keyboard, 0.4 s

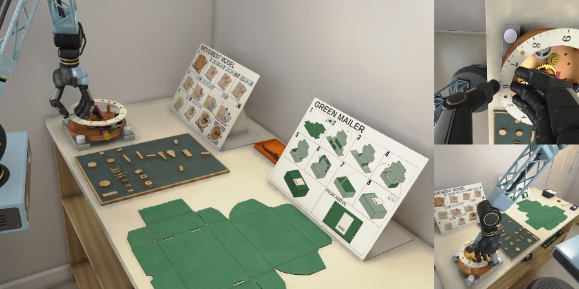R -477 698 1497, -6 100 3, 87 4 49, 17, tips 0 -24 175, 30 23 178, 0 16 178, -30 22 178. Base. Camera 804, 2 47 88, 100 -5 0

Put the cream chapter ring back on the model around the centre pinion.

> a5 w8 x15
